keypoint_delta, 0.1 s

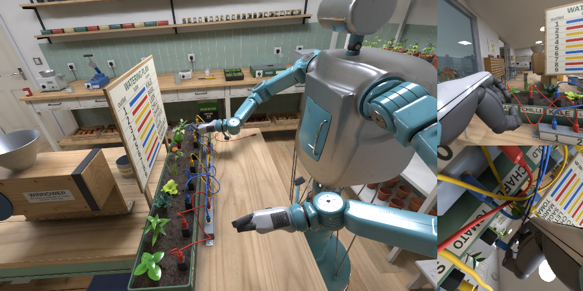R -166 502 1001, -69 3 72, -72 -7 -69, 0, tips 16 36 106, 19 51 109, 7 44 63. L 27 482 363, -64 65 41, 74 41 53, 12, tips 17 -28 106, 17 -66 108, 6 -44 74. Base. Camera 652, -4 54 84, 100 7 0

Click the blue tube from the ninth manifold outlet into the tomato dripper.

R503517501500502500500503500t505519487i505481484m500500500 L499500501503502502496499497t500501500i500500500m500500499 B500500500
